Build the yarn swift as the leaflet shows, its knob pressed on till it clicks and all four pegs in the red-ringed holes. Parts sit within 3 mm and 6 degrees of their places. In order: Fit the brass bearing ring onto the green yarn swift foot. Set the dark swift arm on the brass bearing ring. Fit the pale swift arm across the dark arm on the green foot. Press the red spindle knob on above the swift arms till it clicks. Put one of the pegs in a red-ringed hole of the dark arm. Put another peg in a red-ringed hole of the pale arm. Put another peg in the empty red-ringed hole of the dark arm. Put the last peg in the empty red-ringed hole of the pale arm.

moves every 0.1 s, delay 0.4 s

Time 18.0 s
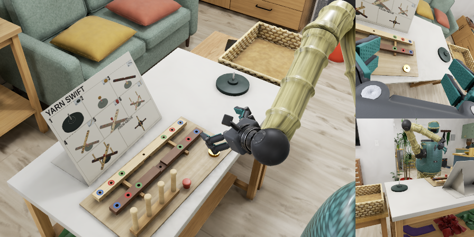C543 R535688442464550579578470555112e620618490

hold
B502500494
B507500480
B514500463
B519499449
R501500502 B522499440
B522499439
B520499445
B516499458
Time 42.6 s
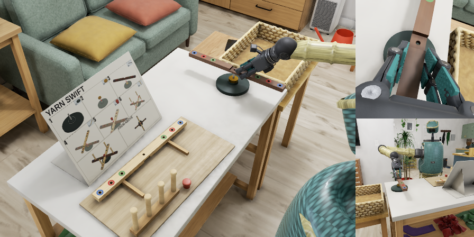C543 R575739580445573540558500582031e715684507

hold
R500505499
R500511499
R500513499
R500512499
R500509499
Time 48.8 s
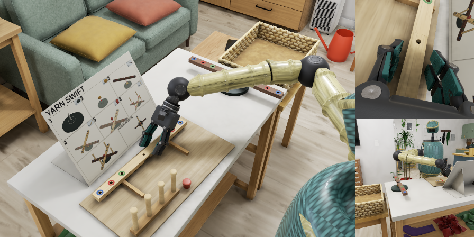C543 R480752482456572446422500563052e625700526

hold
hold
hold
hold
R500494499
R500484499
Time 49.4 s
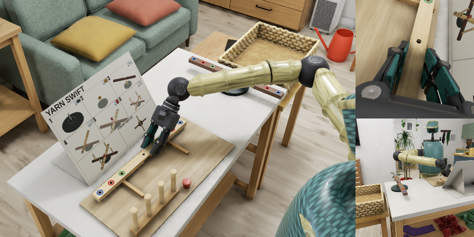C543 R480752482456572446422500563031e625700526

R505475507
R516471521500499500500
R525474534
R529482540
R530488542
R531491543
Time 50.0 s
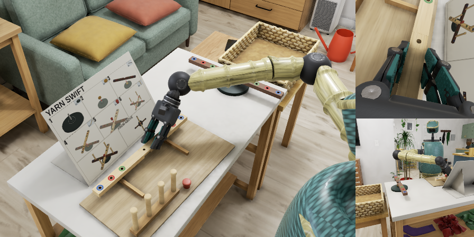C543 R483743486457572446422500563031e629696526

R532492543500499500500
R532494543
R532495543
R532495544
R532495544500499500500
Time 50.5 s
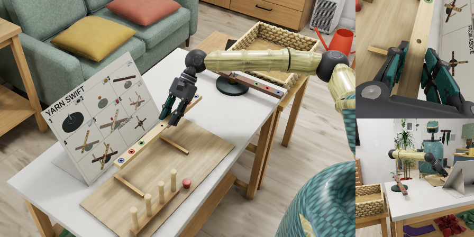C543 R500736508457572445421500562031e645696527

R532495543
R532495543
R532494543
R532495544500499500500
R531495544
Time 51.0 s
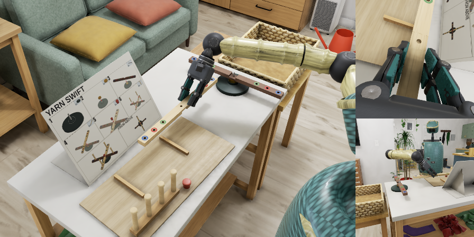C543 R517733532458572445421500561031e657697527

R531495543
R531495543
R532495543
R532495543500499499500
R531495543
